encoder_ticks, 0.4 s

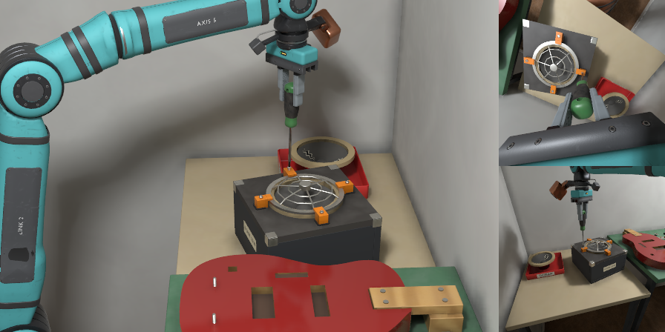R joints 16 5 79 0 96 -22, 682 -173 1099, 0 0 -100, -12 99 0, 31. Base. Camera -357 -1456 1814, 52 72 -47, 81 -59 -2
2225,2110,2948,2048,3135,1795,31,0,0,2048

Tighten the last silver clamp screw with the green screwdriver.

2226,2107,2955,2050,3131,2486,22,0,0,2048
